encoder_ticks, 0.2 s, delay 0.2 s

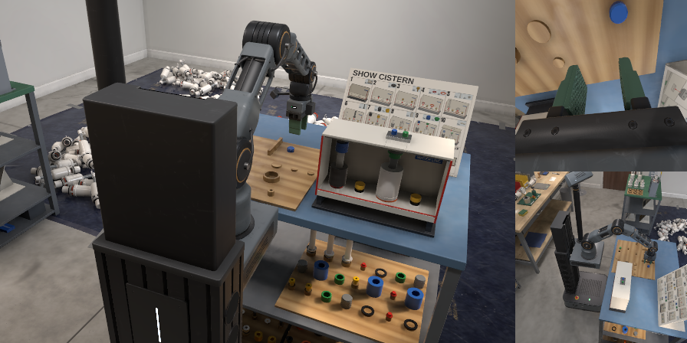R joints 3 43 79 0 58 -86, 603 -29 116, -1 -1 -100, 99 -12 0, 41. Torso joints 483. Base. Camera -730 -365 701, 83 29 -48, 35 -94 3
2082,2538,2944,2043,2713,1069,41,483,0,0,2048

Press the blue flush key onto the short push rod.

2047,2678,2821,2043,2696,1098,41,483,0,0,2048
